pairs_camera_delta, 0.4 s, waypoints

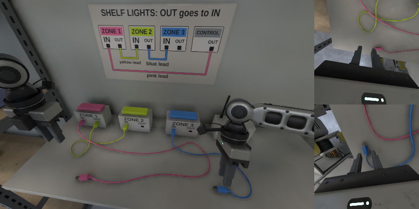R 205 218 387, -8 98 20, 16 -18 97, 28. L -310 100 386, 0 81 59, 99 8 -11, 28. Base. Head -3 36. Camera 451, 0 -81 -59

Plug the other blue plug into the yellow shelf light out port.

R: position x=-1 y=+26 z=+5 grip=-9 | L: position x=+0 y=+0 z=+0 | base forward=+0 left=+0 turn_left=+0.0
